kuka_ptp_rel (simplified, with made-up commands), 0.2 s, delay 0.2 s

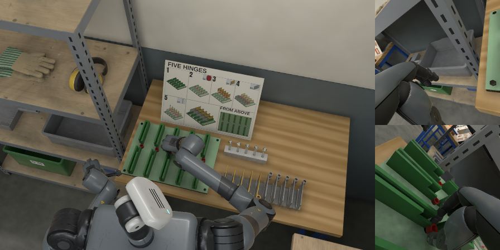R joints 28 31 -53 102 38 -51 -15, 536 11 37, 22 -3 -97, 32 95 5, 5, tips 17 30 123, 24 57 125, 6 44 65, -13 42 58. L joints -26 26 -20 132 -17 -79 60, 385 294 56, 0 0 -100, -82 -57 0, 96, tips 17 13 122, 29 -106 123, 6 -107 125, -18 -107 121. Torso joints 783. Base. Camera -193 -179 1537, 50 8 -86, 11 -99 -3

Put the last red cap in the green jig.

R: PTP_REL {A1 0.09, A2 -0.41, A3 -0.20, A4 -0.58, A5 -0.19, A6 0.25, A7 -0.02}
R: GRIP(0.0)
